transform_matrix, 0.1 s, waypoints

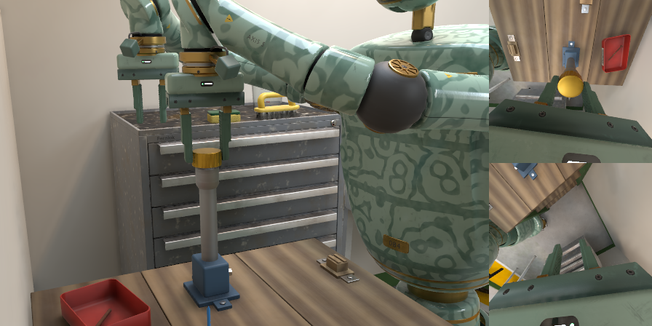R 502 -331 259, 0 -1 -100, 82 -57 0, 34. L 539 -77 234, -1 -1 -100, 92 -39 0, 44. Base. Camera 940 560 394, -58 -78 -23, -80 60 -1
right matrix: 0.568 0.823 -0.004 0.502 0.823 -0.568 -0.005 -0.331 -0.007 0.000 -1.000 0.259; gripper: 0.034
left matrix: 0.391 0.921 -0.007 0.539 0.920 -0.391 -0.010 -0.077 -0.012 -0.003 -1.000 0.234; gripper: 0.044
base: 0.000 0.000 0.000

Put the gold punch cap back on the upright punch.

right matrix: 0.562 0.827 -0.009 0.502 0.827 -0.562 -0.003 -0.331 -0.007 -0.006 -1.000 0.259
left matrix: 0.537 0.843 -0.009 0.538 0.843 -0.537 -0.017 -0.077 -0.019 0.002 -1.000 0.233; gripper: 0.034
